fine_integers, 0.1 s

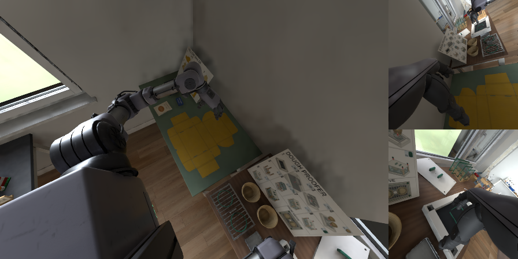R 400 -404 1033, 0 0 -100, 42 -91 0, 87, tips 15 -4 124, 25 98 125, 5 97 125, -11 40 66, -27 37 60. L 435 339 1214, 0 0 -100, -50 87 0, 96, tips 15 12 123, 26 -105 124, 5 -106 125, -16 -106 122, -40 -102 103. Base. Head 61 65. Camera 189 53 1800, 20 36 -91, 87 -49 0
40045,-40351,103349,30641,6820,5,8691,1493,-439,12427,2516,9764,12523,500,9742,12531,-1129,3993,6590,-2700,3741,5951,43548,33926,121420,-8108,30329,-71,9600,1504,1200,12308,2592,-10546,12442,500,-10623,12529,-1611,-10633,12169,-3973,-10204,10317,0,0,0,10626,11410

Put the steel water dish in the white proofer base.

40023,-40376,103362,30653,6832,47,8712,1507,-457,12401,2476,9772,12519,500,9761,12531,-1115,4049,6584,-2702,3740,5960,43520,33910,121398,-8100,30346,-20,9600,1500,1194,12310,2592,-10540,12445,500,-10616,12531,-1611,-10632,12169,-3972,-10201,10319,-126,67,678,10626,11411
